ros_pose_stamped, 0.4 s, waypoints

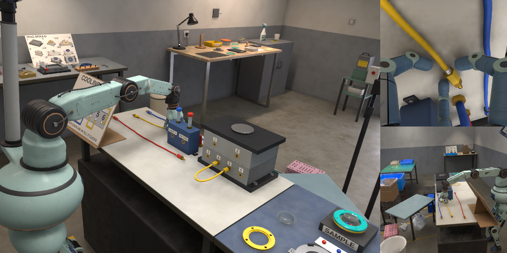R 711 113 854, 12 -12 -99, 65 -75 17, 36, tips 0 -26 132, 22 13 133, -23 13 133. Base. Camera -357 -1106 1612, 63 66 -40, 74 -67 7
pose: {position: {x: 0.7114, y: 0.1130, z: 0.8535}, orientation: {x: 0.934, y: 0.348, z: 0.033, w: 0.077}}
gripper: {position: 0.0358}
thumb: {thumb_x: 0.0000, thumb_y: -0.0256, thumb_z: 0.1323}
index: {index_x: 0.0225, index_y: 0.0128, index_z: 0.1325}
middle: {middle_x: -0.0226, middle_y: 0.0133, middle_z: 0.1327}
base: {forward: 0.0000, left: 0.0000, turn_left: 0.000}

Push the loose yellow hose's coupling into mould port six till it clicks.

pose: {position: {x: 0.7123, y: 0.1125, z: 0.8505}, orientation: {x: 0.934, y: 0.348, z: 0.033, w: 0.077}}
gripper: {position: 0.0249}
thumb: {thumb_x: 0.0000, thumb_y: -0.0216, thumb_z: 0.1323}
index: {index_x: 0.0169, index_y: 0.0099, index_z: 0.1326}
middle: {middle_x: -0.0165, middle_y: 0.0096, middle_z: 0.1327}
base: {forward: -0.0006, left: 0.0005, turn_left: 0.000}
